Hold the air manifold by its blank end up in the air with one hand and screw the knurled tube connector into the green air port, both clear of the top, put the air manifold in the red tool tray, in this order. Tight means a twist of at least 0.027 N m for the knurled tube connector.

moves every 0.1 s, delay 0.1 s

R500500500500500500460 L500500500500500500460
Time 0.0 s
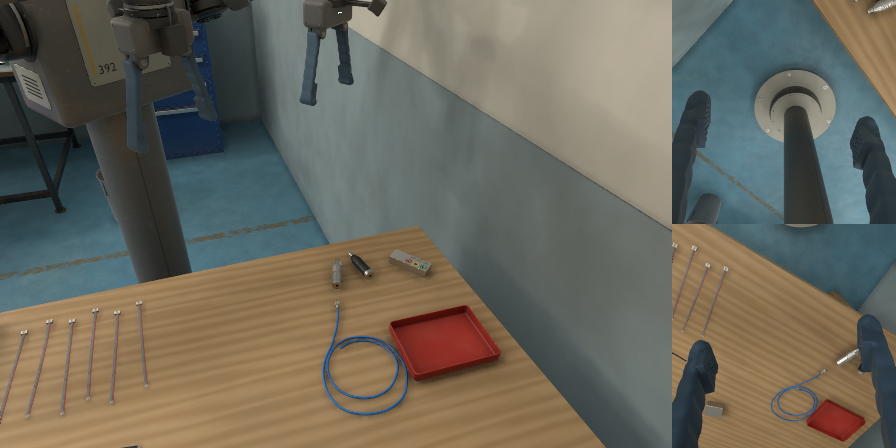C536 R441575414500600500552500585124e379523359 L499578470500600500448500414124e511520552

R501502503503502501460 L501500499500497500460
R502504508507505503460 L502499498500491500460
R503510517515510505500 L505498495499480500460
R506514526523515508460 L508497492498469500460
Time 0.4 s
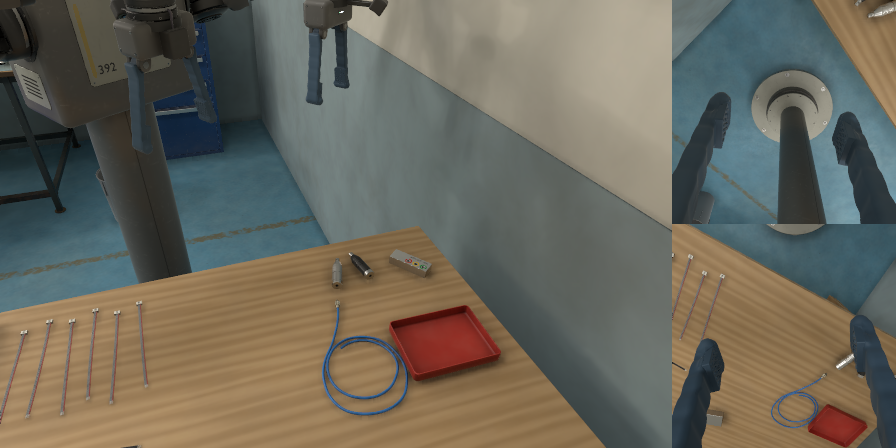C536 R441577417497600508557495582087e380526359 L499578469500600500458500409084e511520552

R508519532528519511461 L511497490498461501464
R511520533529522514500 L512497489498456501500
R514520532526524515500 L513497489497453501500
R516519528523524516500 L513496488497452501500
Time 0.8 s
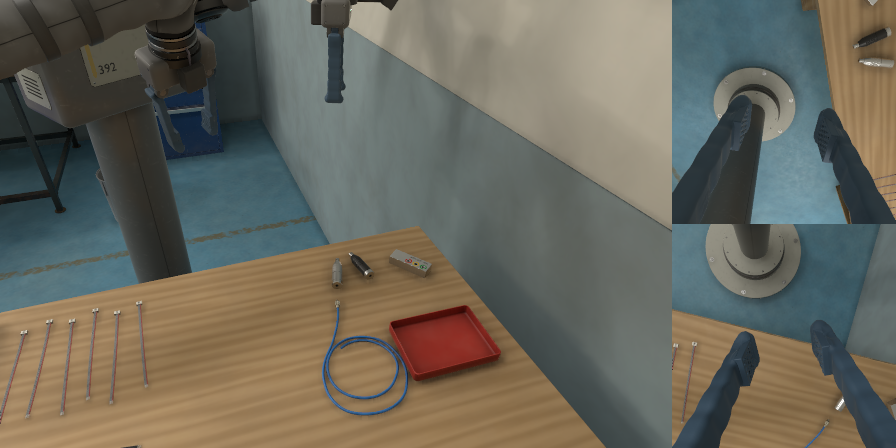C536 R445584428488590542577482561048e383544358 L504577466500600497508497400048e512522550

R518519525519524517500 L513496488497452502500
R519519522515523518500 L513496488498452502500
R521518520512523518500 L513496488497452502500
R522518518509523519500 L512496488497452503500
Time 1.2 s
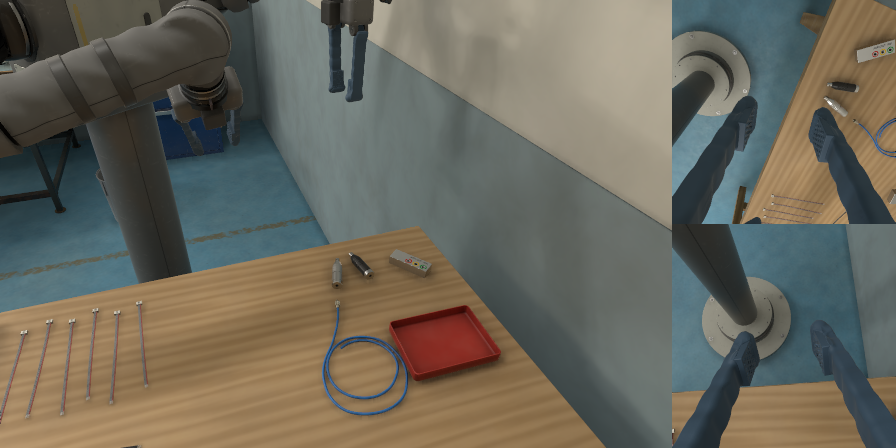C536 R451590437485577562594492533048e388557360 L508575461500600494563495422048e512524547

R524518515506523519500 L513497488497452503500
R525517513504522519500 L513496488497452504500
R526517510501522518500 L513496488497452504500
R527517508499523518500 L512496489497452504500
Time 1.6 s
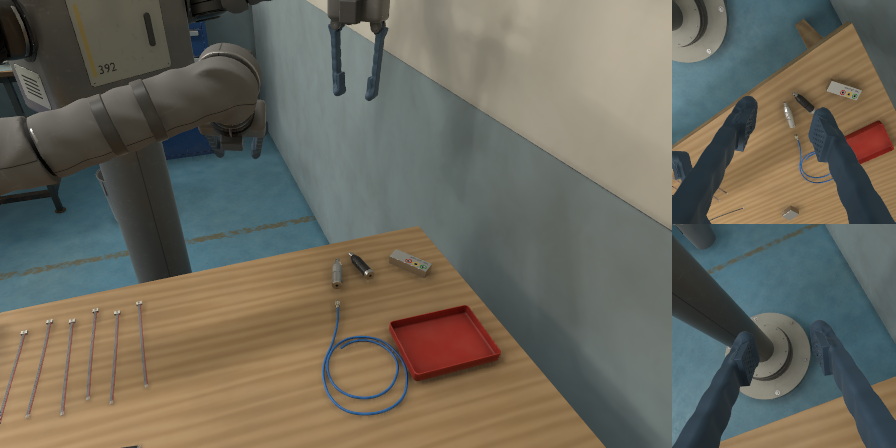C536 R460596441486569571599514506048e393565364 L513574457500600491596497471048e513527545

R528517506497523517500 L512496488497452505500
R529516504496523517500 L513497488497452505500
R531516503494523516500 L513496488497452505500
R532516501492524516500 L513496489498452506500
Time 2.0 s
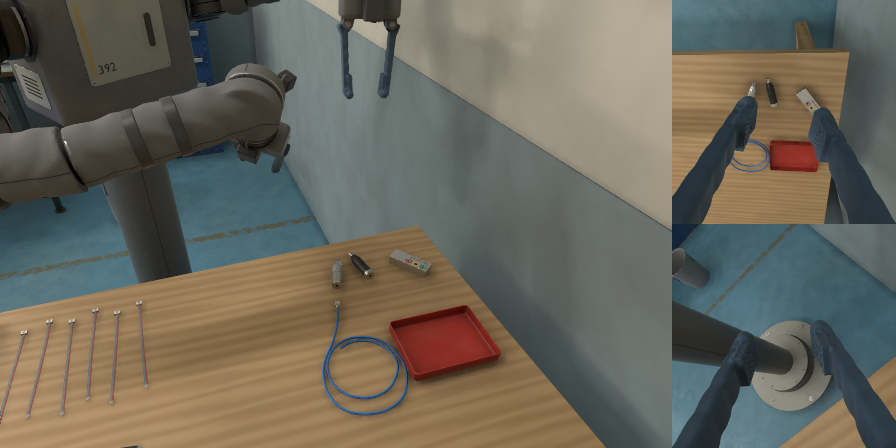C536 R470602443490570571591535478048e399567368 L517573453500599487595503530048e514529542

R533516499490525514500 L512496488497452506500e502511489
R533515497489525513500 L513496488497453507500
R534515496488526512500 L513497488497453507500
R535515494487527511500 L513496488497453507500
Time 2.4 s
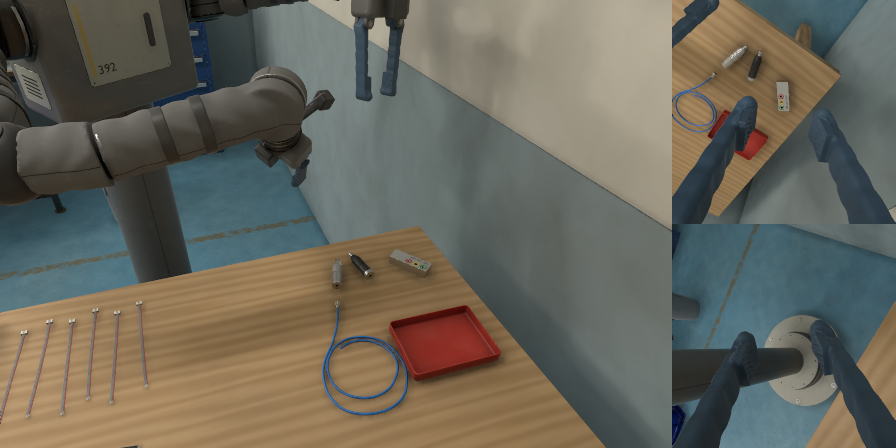C536 R482608443498578563572545447048e406566373 L522571449500599484562512577048e514533538

R536515493486528509500e519496514 L512496488497452507500
R537514492486528508500 L513496488497452508500
R538514490485529506500 L513496488497453509500
R538513489485530505500 L513496488497453509500
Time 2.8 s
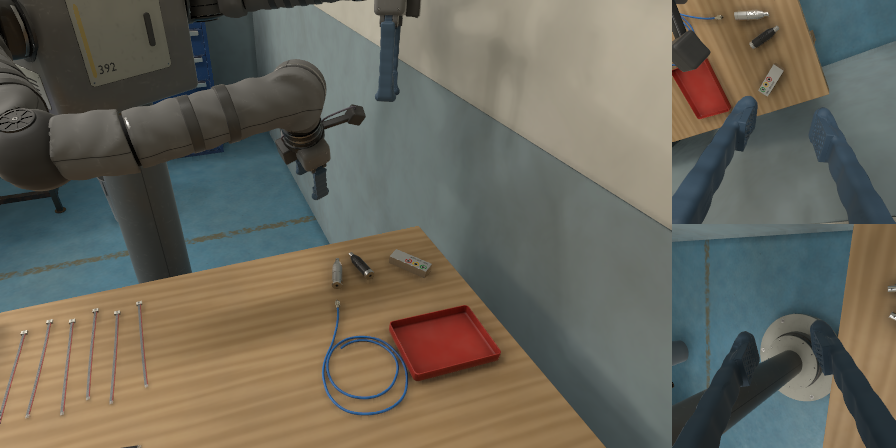C536 R495613440508587548544540420048e413563378 L527570444500598481507519598048e515535534

R538513488484531502500 L513496489497453509500
R539513487484531500500 L512496488497453509500
R540513487484531498500 L513496488497453510500
R540513486484532497500 L513497488497453510500e499510485
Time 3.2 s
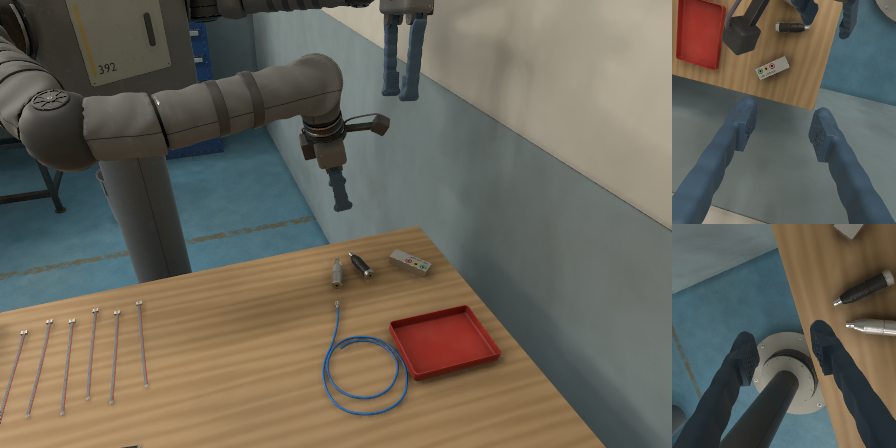C536 R509618436520595525509524403048e420560385 L531568440501598478450520584048e515538530

R540512485484532494500 L513497488497453511500e499511485
R540511484484532492500 L512496488497453511500e498510485
R540511484485531490500 L512496488497453511500e498503487
R540512485486530488500e521499535 L513496488497454511500e498500489
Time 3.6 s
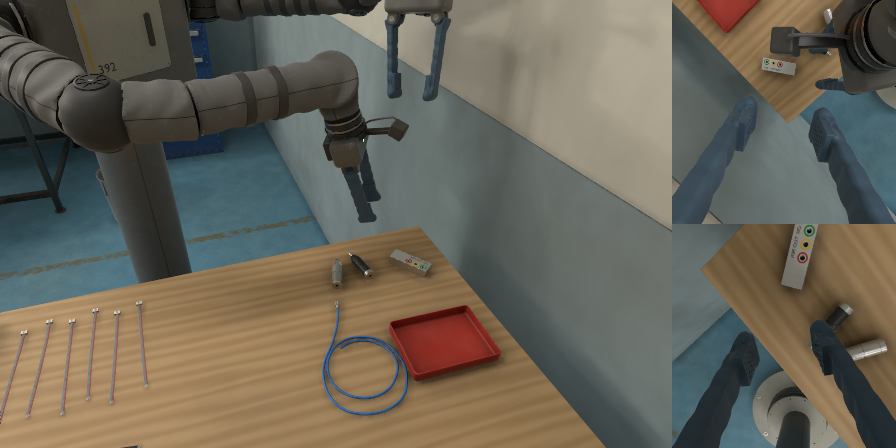C536 R524622431532595497472507404048e428559396 L536567436501597475410512542048e514541524

R536517486487527488500e520497535 L512497490497459511500
R530523488489522488500e517500534 L510497491497466509500
R521526491492515491500e512506528 L507498494498476506500e499499495
R512525495495508494500e507509519 L503499496499486503500e500496499
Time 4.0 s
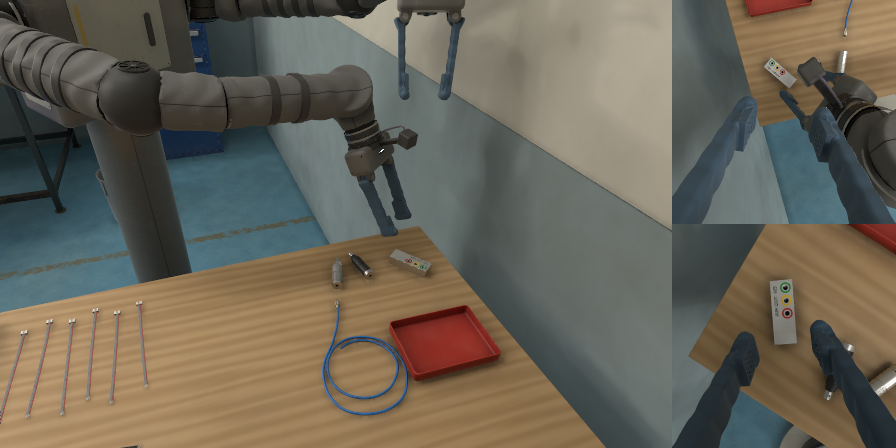C536 R535629427540588475446500416048e434559408 L539566433501596473400501499048e513541521

R505519498e503507510
R501511499499501499500
R500504500
hold
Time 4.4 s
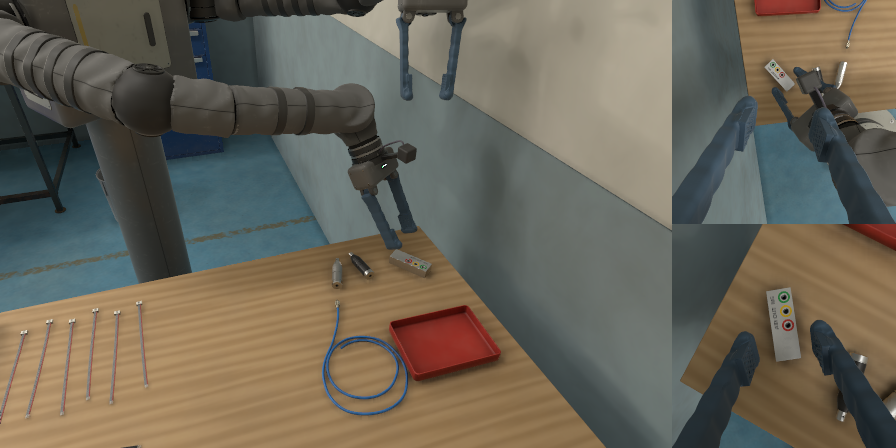C536 R536634426541587472444500417048e435561411 L540566433502596472400500493048e513540521

hold
R500506500500500500496
R500513500
R501522500
R501526500
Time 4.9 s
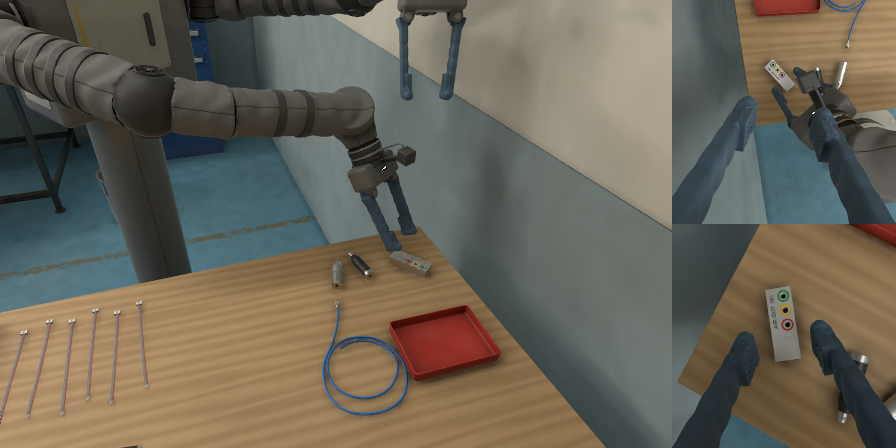C536 R536637426541587472444500417044e435563412 L540566433502596472400500493048e513540521

R501524500
R500519500
R500513501
R500509500
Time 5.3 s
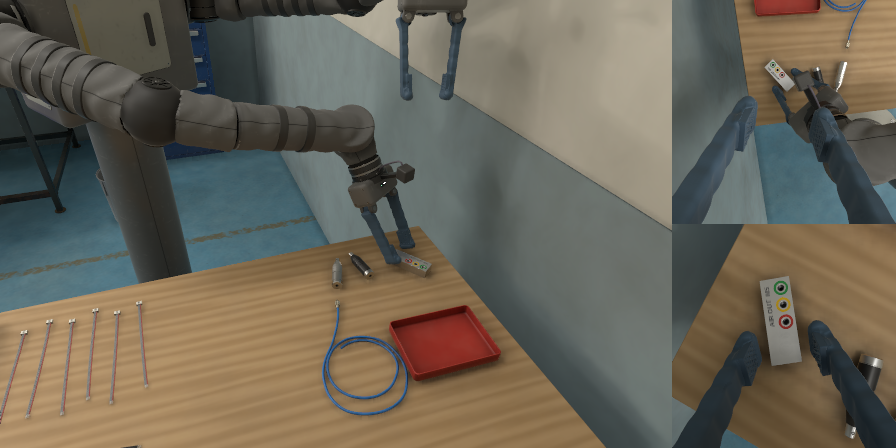C536 R536645426541587472444500417044e435568414 L540566433502596472400500493048e513540521

R500506500
R500504500
hold
hold
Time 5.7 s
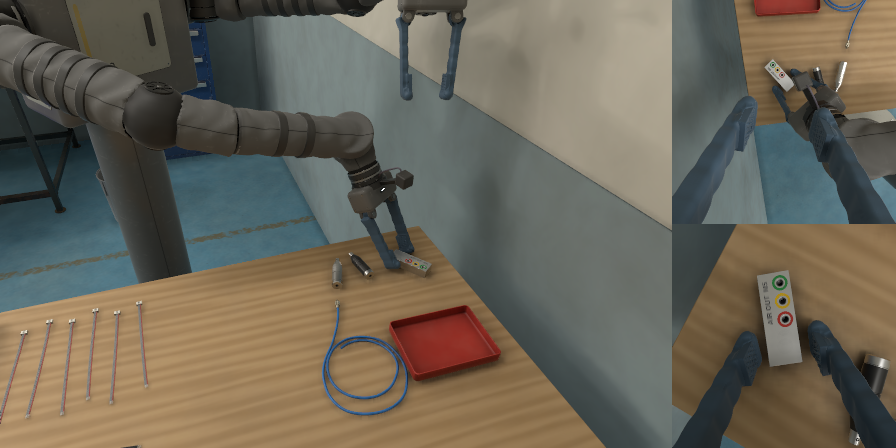C536 R537647426541587472444500417044e434569415 L540566433502596472400500493048e513540521

hold
R500500500500500500460
R500500500500500500460
R500500500500500500460
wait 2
R500500500500500500470
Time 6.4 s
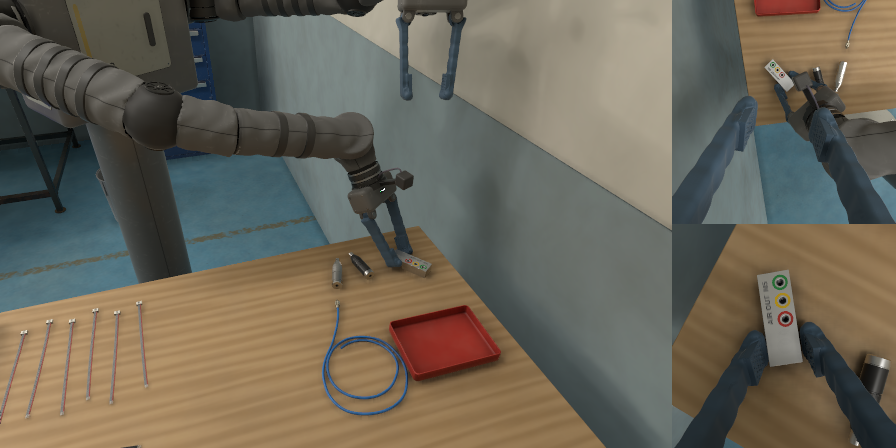C536 R537647426541587472444500417027e434569415 L540566433502596472400500493048e513540521

hold
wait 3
R500494500 L500500500500500500497
R499487500
R496476499500498500500
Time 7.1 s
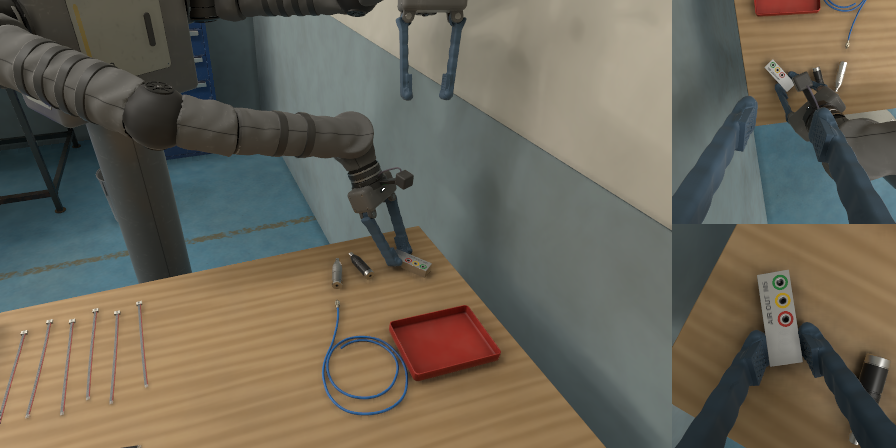C536 R537645426541587472444500417027e434568414 L540566433502596472400500493048e513540521

R490470497501496501500
R477469491502491503500
R462473486504486505500
R448478481505480506500
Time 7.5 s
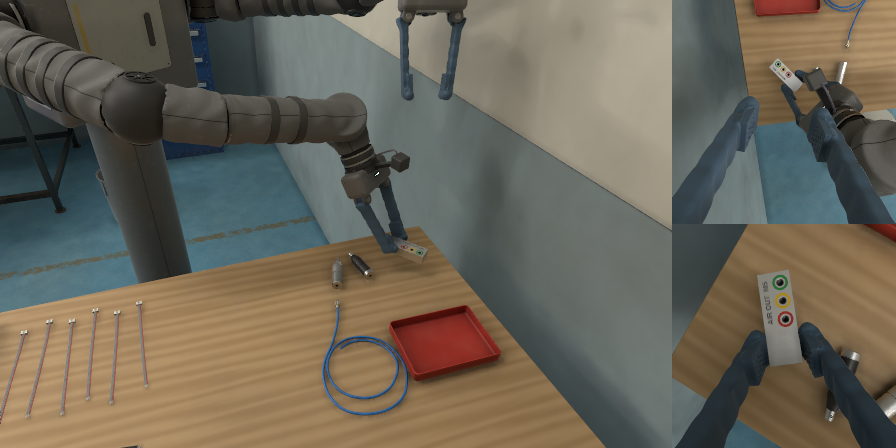C536 R530635424542588477452500412027e430560400 L540566433502596472400500493045e513540522

R438482478506477506500 L499501499
R434484477507475506500 L496507496
R432485477507474505500 L492515491
R432485477507474504500 L486525484
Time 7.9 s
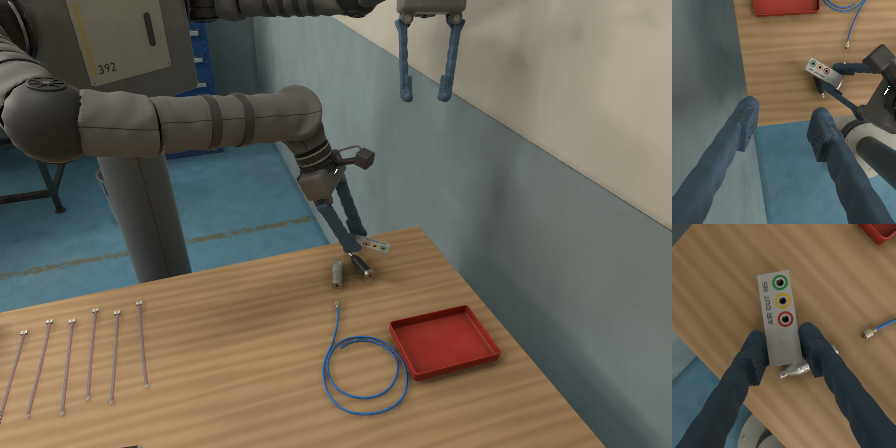C536 R507629416540591495479504402027e411555375 L539568431502596472400500493045e513542521

R432485477507473503500 L482533479
R432485476507473502500 L479538476
R433485476507473501500 L478541475
R432485477508474500500 L477541475
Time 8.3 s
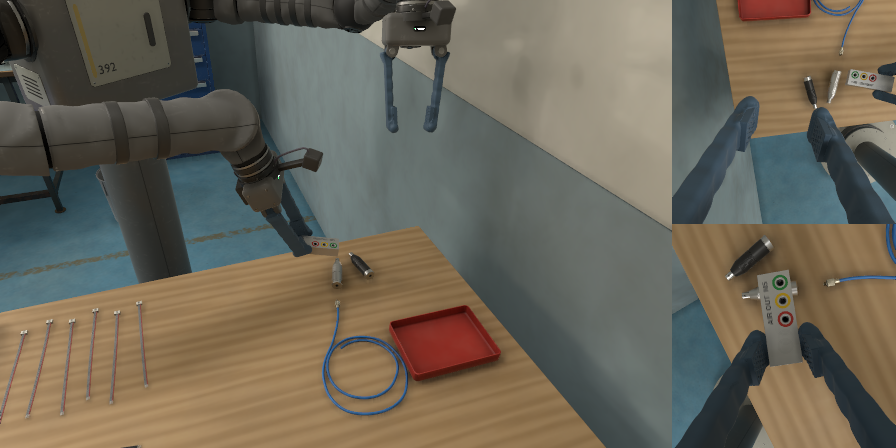C536 R483624407537592515511512401027e386553359 L532581423502596472400500493045e512550516

R432485477508474499500 L477541475
R432484477508474497500 L477541475
R432484477508474496500 L477541474
R432484477509474495500 L478541474
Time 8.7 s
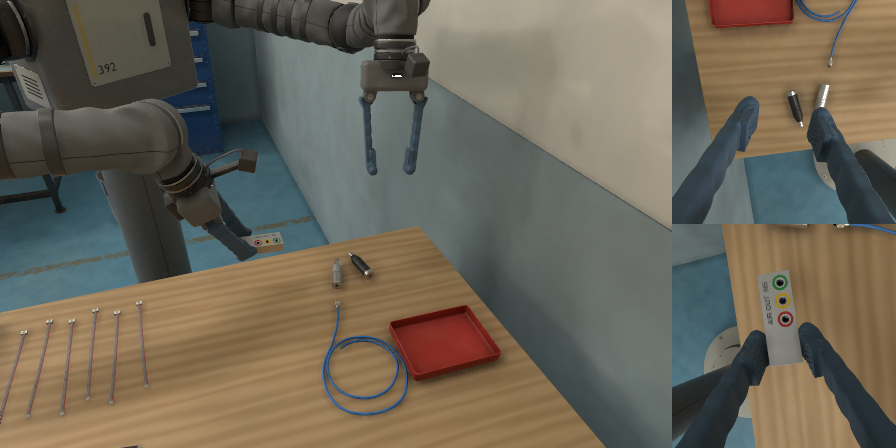C536 R460618398532589534541519411027e359552352 L524595414502596472400500493045e510559510

R434485477509475495500 L477541474
R441486479509478495500 L476543474
R451488483507482495500 L475545472
R467492488505487497500 L474549470
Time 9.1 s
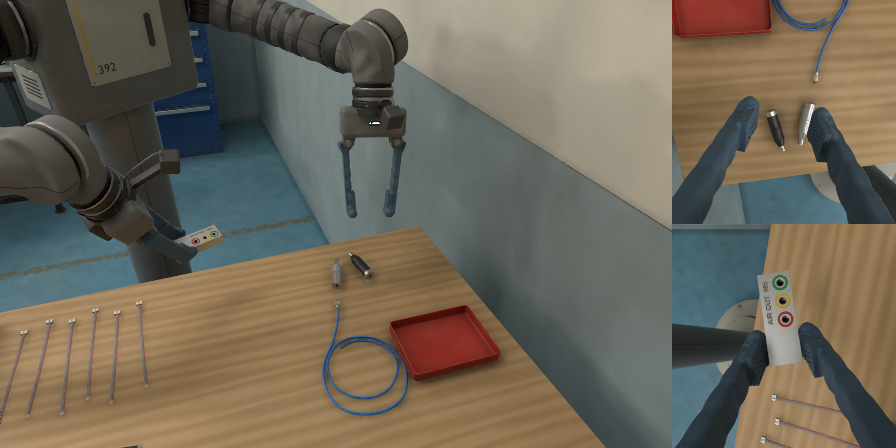C536 R438613391526583550565523427027e338551352 L515611404502596473400500493045e505568503

R481496493503492498500 L473551469
R492498497 L475552472
L480550478e482520483
L488540486
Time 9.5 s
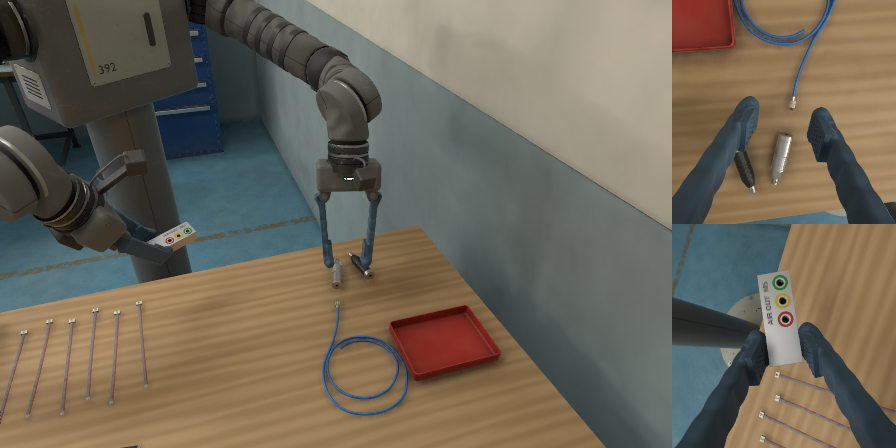C536 R433612389524581554570524433027e335551353 L507629394502596473400500494045e497577494

R500500500 L494528493
L498515498
hold
hold
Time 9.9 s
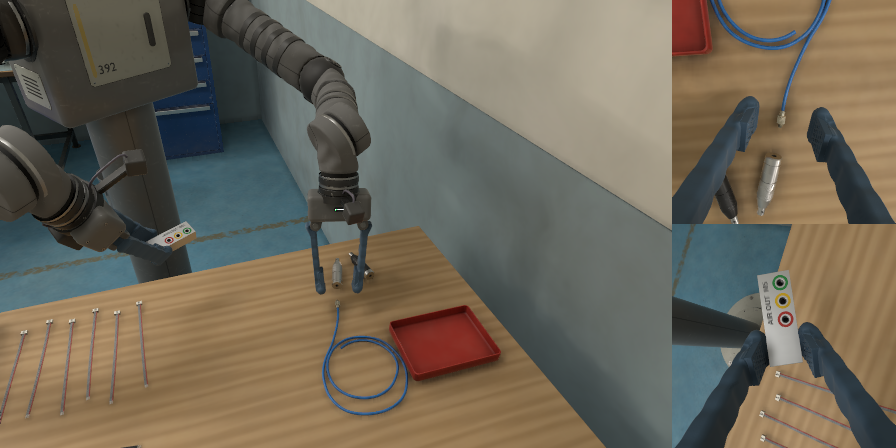C536 R433612389524581554570524433027e335551353 L505636393502596472400500493045e495580493

L500500500
hold
L500501500500500500472
L500506500
L499513501
L499521501500501500500
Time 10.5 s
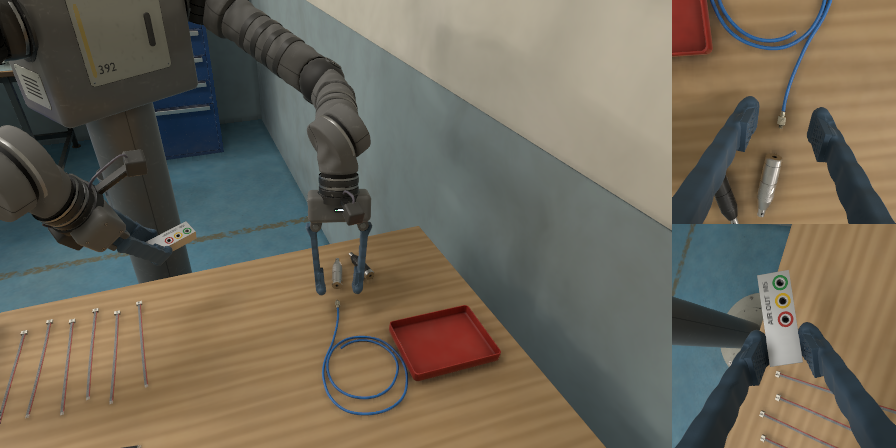C536 R433612389524581554570524433027e335551353 L505638393502596472400500493045e495581493

L499526501
L500524501
L499520501
L500513500
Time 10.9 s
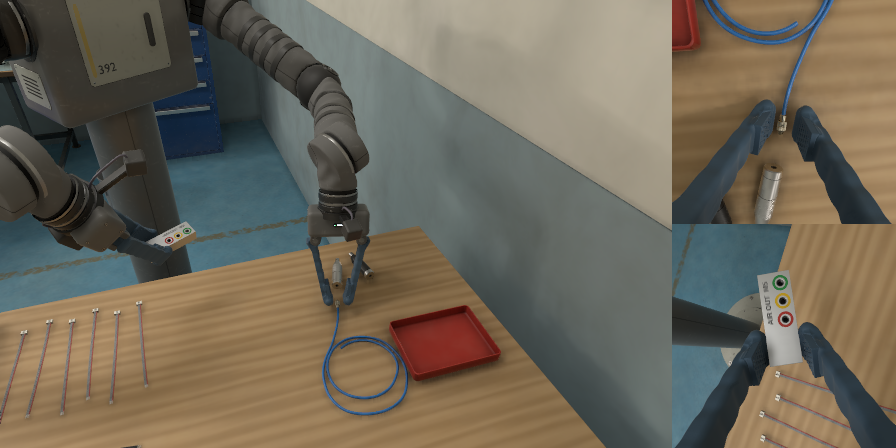C536 R433612389524581554570524433027e335551353 L505646393502596472400500494017e493585494

L500509500
L500506500
L500504500
hold
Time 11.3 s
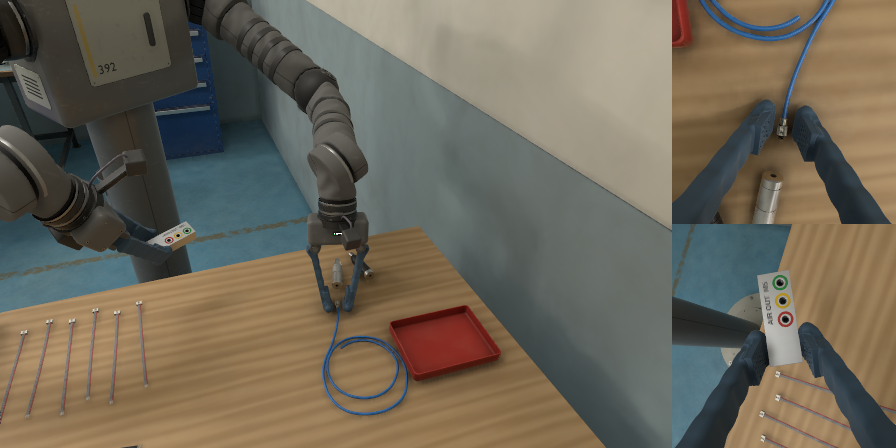C536 R433612389524581554570524433027e335551353 L505648393502596472400500494017e492586494

hold
L500504500500500500492
L500504500500500500492
L500504500500500500492
L500505500500500500492
R500500500
hold
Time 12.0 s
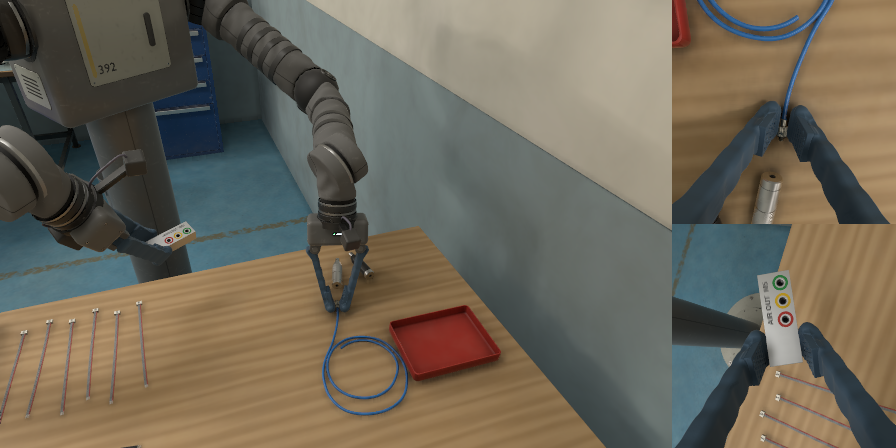C536 R433612389524581554570524433027e335551353 L505649393502596472400500494008e492586494

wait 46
L501502501
L501500501
L501494501
L501488500
L502482499500503499500
L505481498500507498500
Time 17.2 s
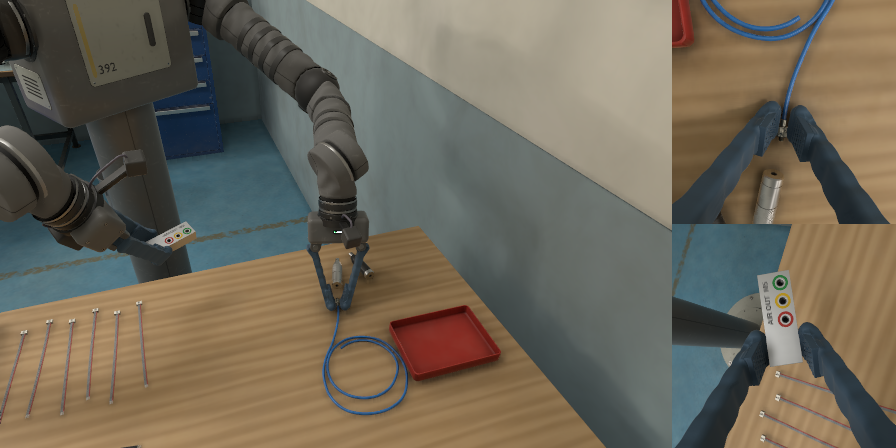C536 R433612389524581554570524433027e335551353 L505646393502596472400500494008e493585494

L510483497500513495500
L514488496499518493500
L518493495499523491500e508482498
L521497495499526490500
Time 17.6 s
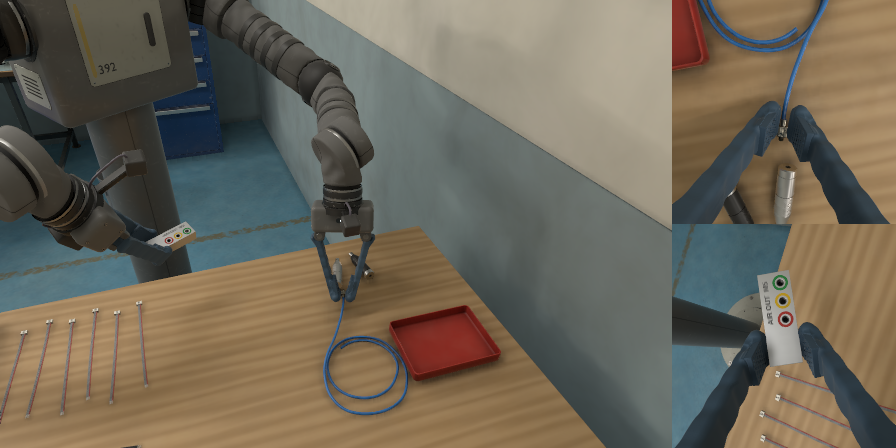C536 R433612389524581554570524433027e335551353 L508641392503596471401506511008e495580493

L523498494499528489500
L522500494499529489500
L522499494500529489500
L522500494500529488500
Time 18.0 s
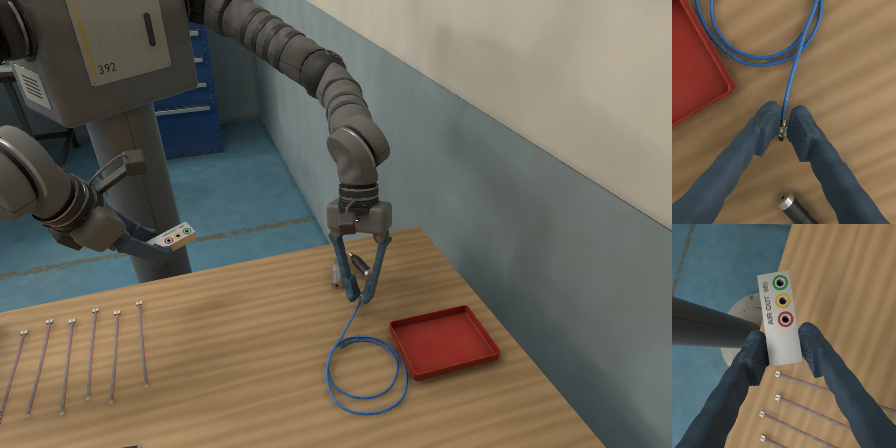C536 R433612389524581554570524433027e335551353 L516640390505595469412519544008e496575491

L523499494500528488500
L523500495500528488500
L523500495500528488500
L522499494500528488500
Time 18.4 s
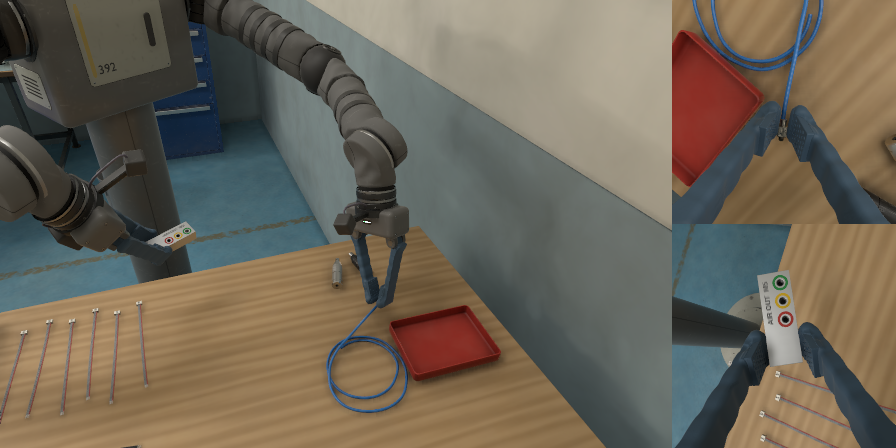C536 R433612389524581554570524433027e335551353 L525640388507594467436530571008e495572489

L520499494500526488500
L517500495500522489500
L513500496500516492500
L509500497500511495500
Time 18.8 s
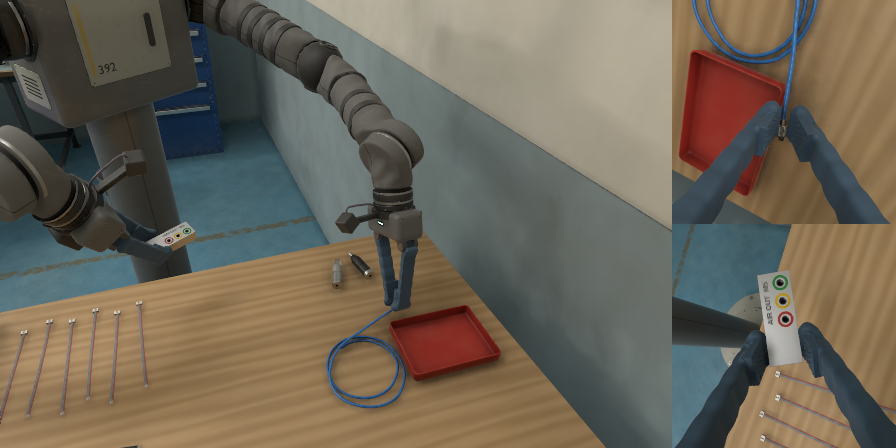C536 R433612389524581554570524433027e335551353 L531640386510593465466536587008e494570486

L505500499500506497500
L503500500
hold
hold
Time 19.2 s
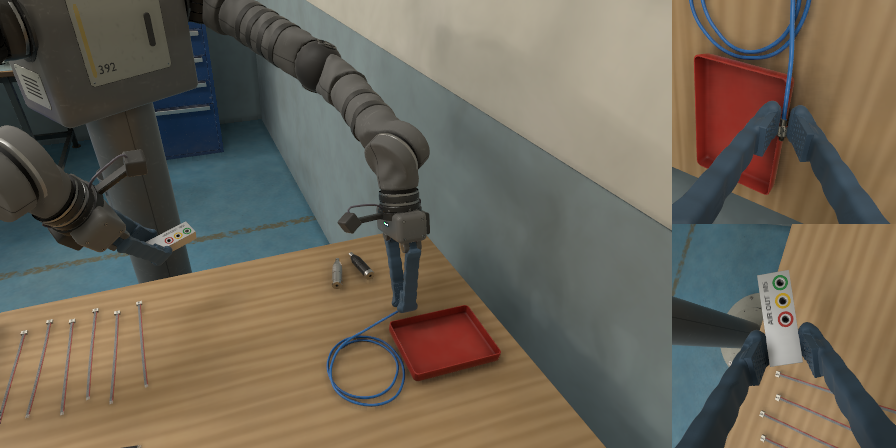C536 R433612389524581554570524433027e335551353 L533640386510593464474537589008e494570485

L501502499
L501504498500501500500
L502507496500502500500
L502508495
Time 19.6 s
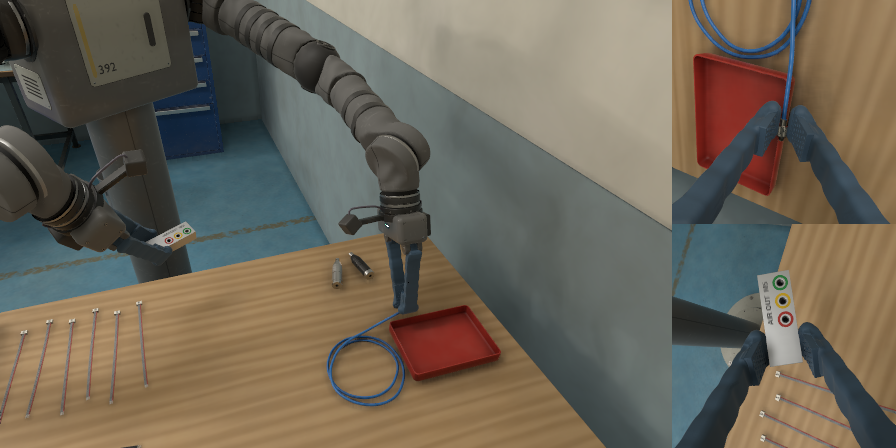C536 R433612389524581554570524433027e335551353 L534641385510593464474537589008e492570484

L502508496
L501507497
L501505498
L501504498
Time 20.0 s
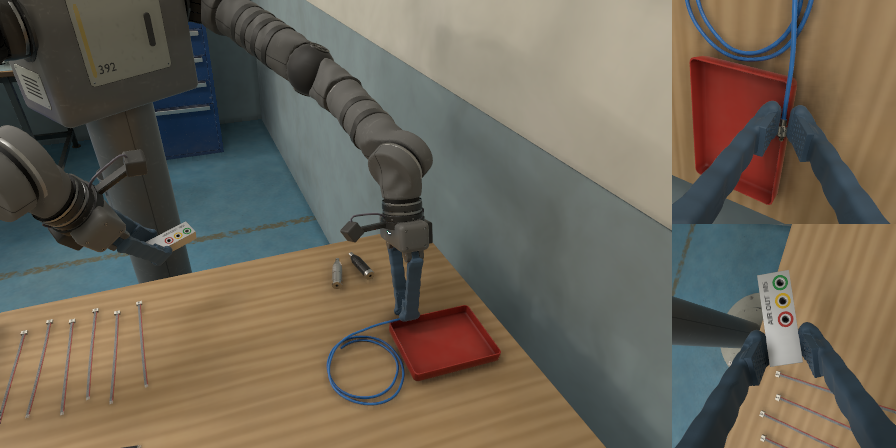C536 R433612389524581554570524433027e335551353 L534644384510593464475537589008e489570480

L500502499500500500497
hold
L500502500
L500504500
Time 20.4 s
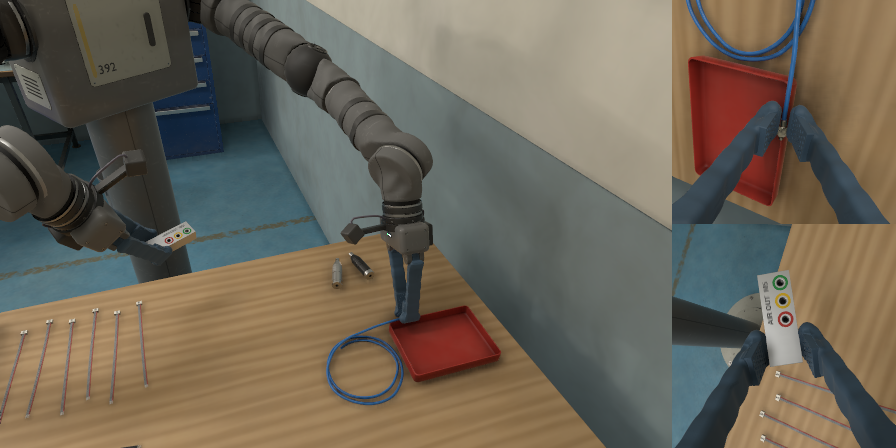C536 R433612389524581554570524433027e335551353 L534644384510593464475537589007e489570480

L500505499
L500507498
L500508498
L500509499500500500500
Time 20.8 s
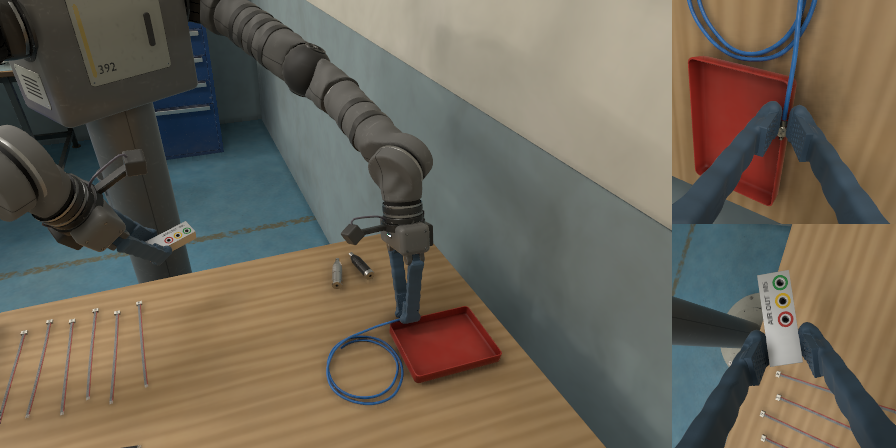C536 R433612389524581554570524433027e335551353 L535644383510593464475537589006e488570478

hold
hold
hold
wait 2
L499509501501500501504
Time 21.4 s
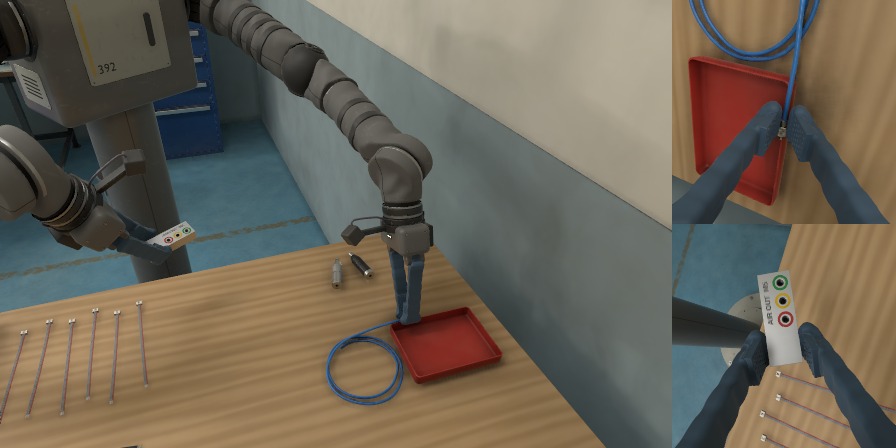C536 R433612389524581554570524433027e335551353 L535644383510593464475538589006e488570478

hold
L499510500
hold
L500507499
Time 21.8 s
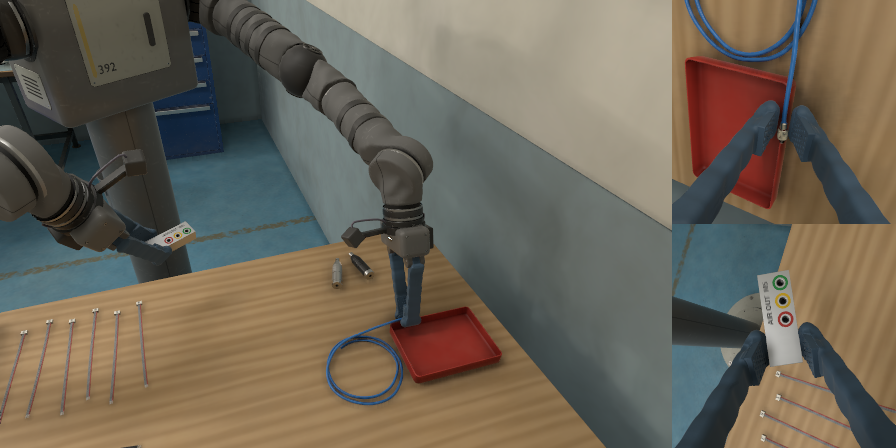C536 R433612389524581554570524433027e335551353 L534647383510593465475537590010e485570476

hold
L501501499
hold
L500500500500500500503
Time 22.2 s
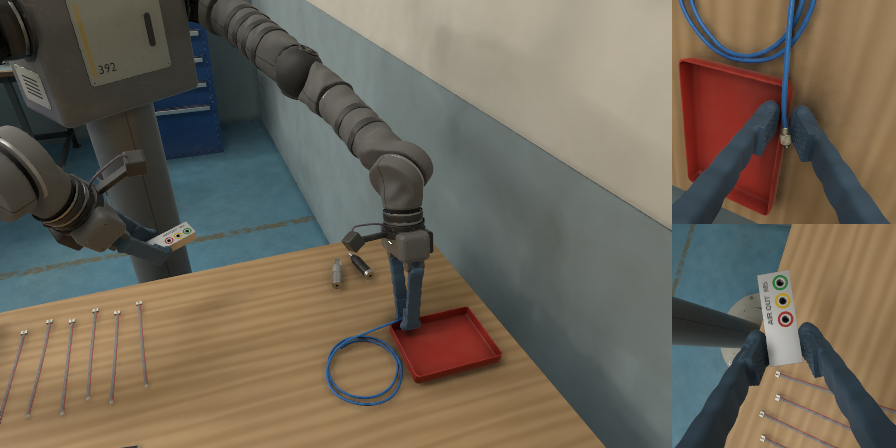C536 R433612389524581554570524433027e335551353 L535647382510593464475537590010e484570474

hold
L500500500500500500490
hold
hold
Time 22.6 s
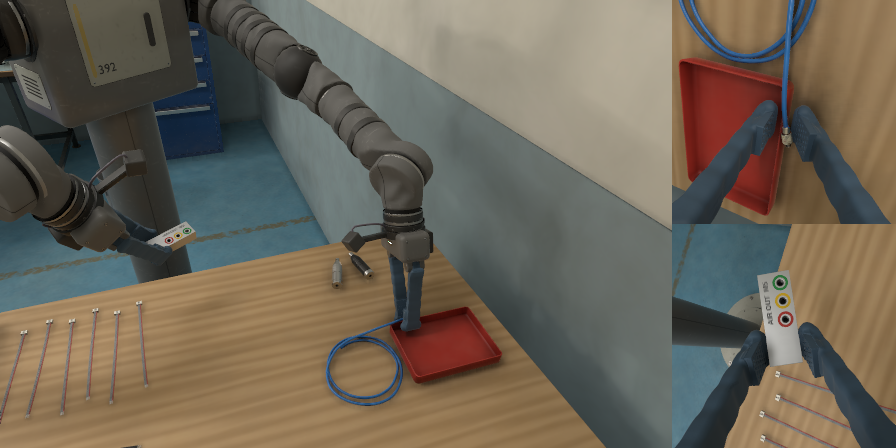C536 R433612389524581554570524433027e335551353 L535647382510593464475537590013e484570474

hold
hold
hold
hold
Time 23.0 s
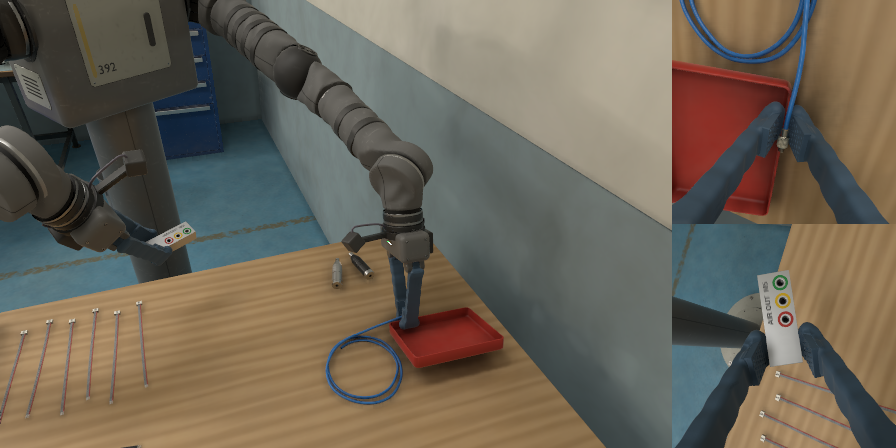C536 R433612389524581554570524433027e335551353 L535647382510593464475537590002e484570474

hold
L500500500500500500509
hold
L500499500
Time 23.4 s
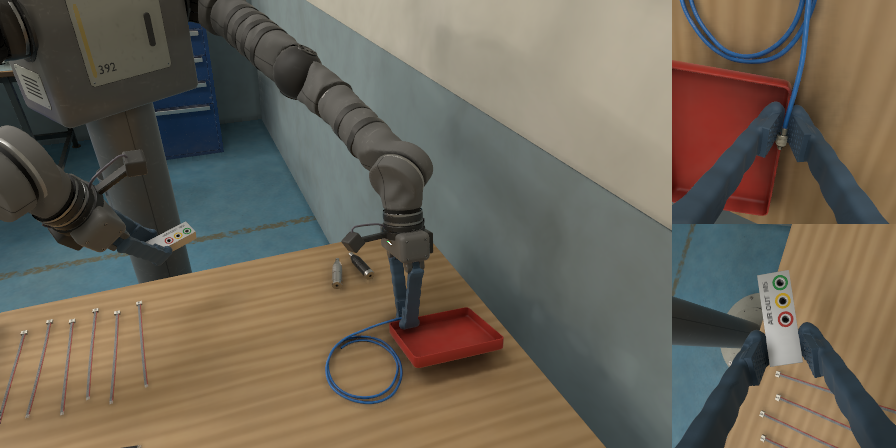C536 R433612389524581554570524433027e335551353 L535647382510593465475537590002e484570474

L500498501
L500497501
L500496502
L499496502
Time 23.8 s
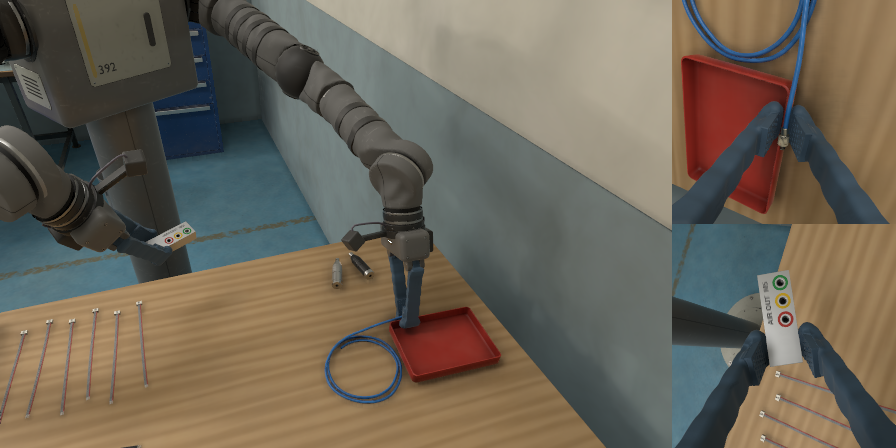C536 R433612389524581554570524433027e335551353 L535646383510593465475537590004e485570476

L499496502
L500497502
hold
hold
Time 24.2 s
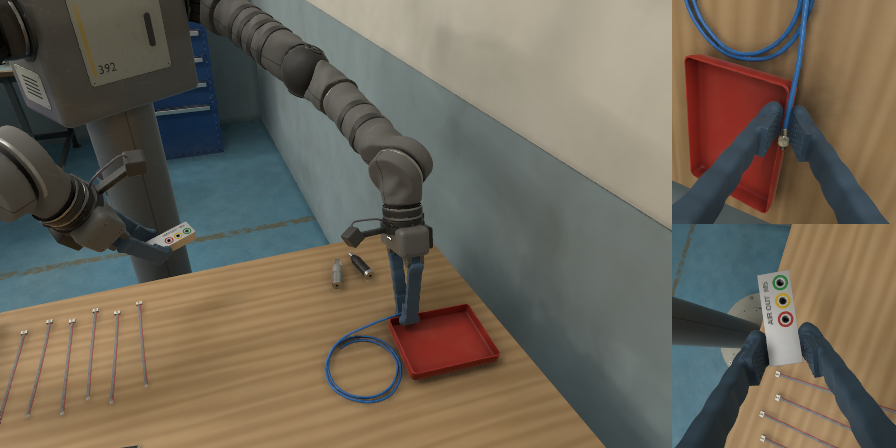C536 R433612389524581554570524433027e335551353 L534645383510593465475537590005e488570478

hold
L500500499499500500490
hold
L500500500
hold
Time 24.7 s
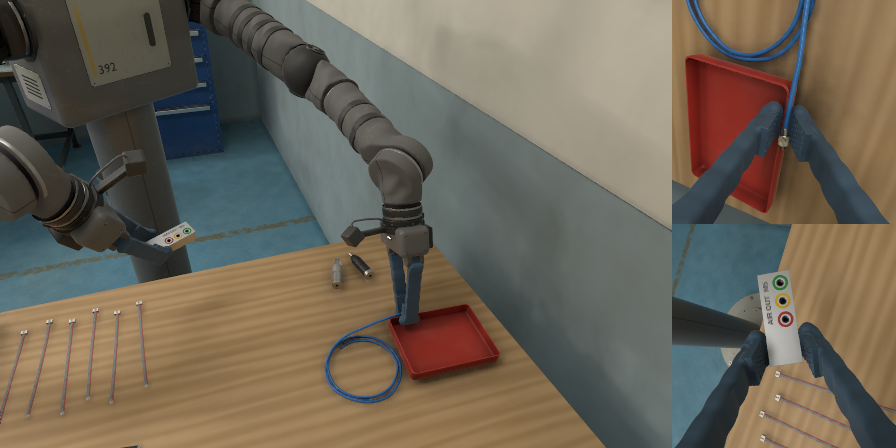C536 R433612389524581554570524433027e335551353 L534645383509593464475537589004e488570479

hold
hold
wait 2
L500500500500500499510
L500500500500500499503
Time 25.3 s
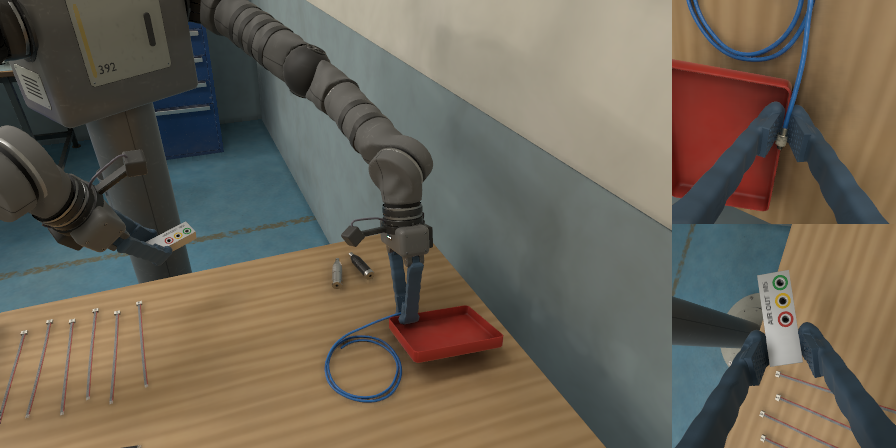C536 R433612389524581554570524433027e335551353 L534645383509593464475537589002e488571479

hold
hold
hold
hold
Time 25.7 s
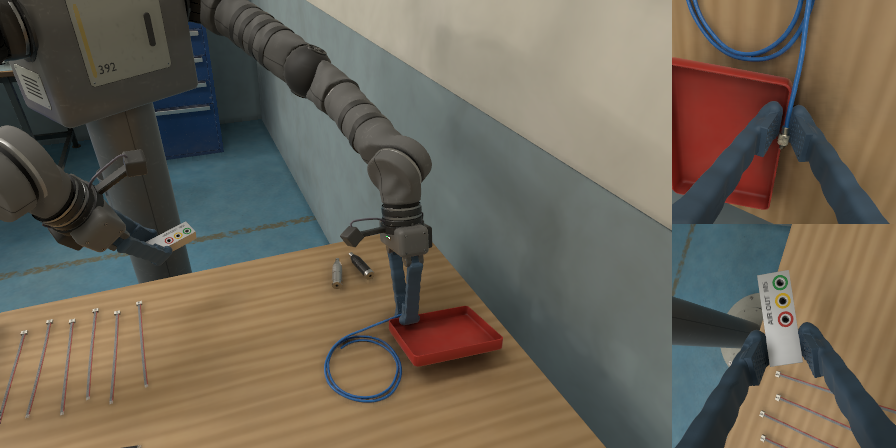C536 R433612389524581554570524433027e335551353 L534645383510593464475538589008e489571479

hold
hold
hold
hold
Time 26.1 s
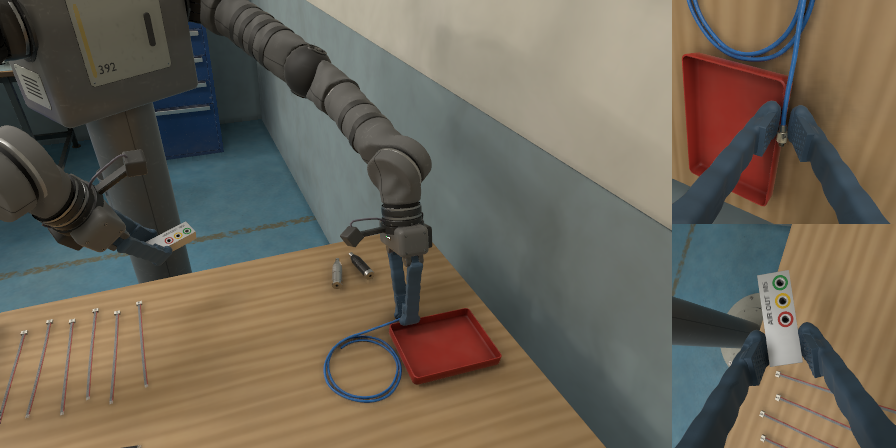C536 R433612389524581554570524433027e335551353 L534645383510593464475538589008e489571479

L500499499
L501498498
L501498497
L501499497
hold
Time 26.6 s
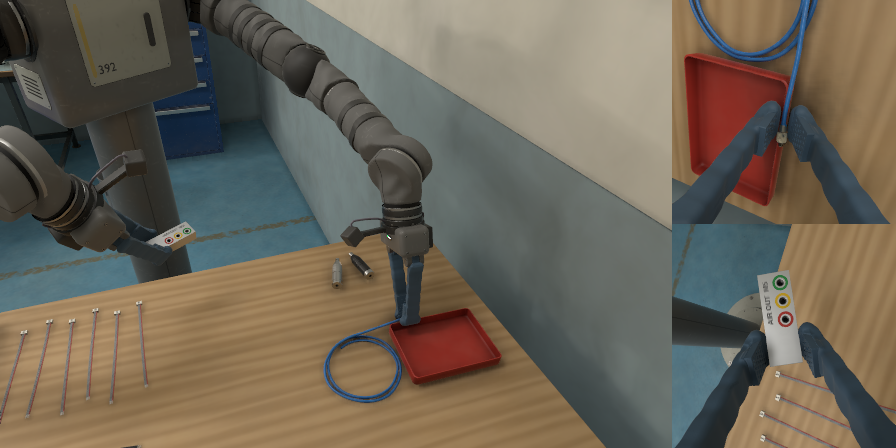C536 R433612389524581554570524433027e335551353 L535645383510593464475537589008e487570478

L500501498
hold
L500501499500500500503
hold
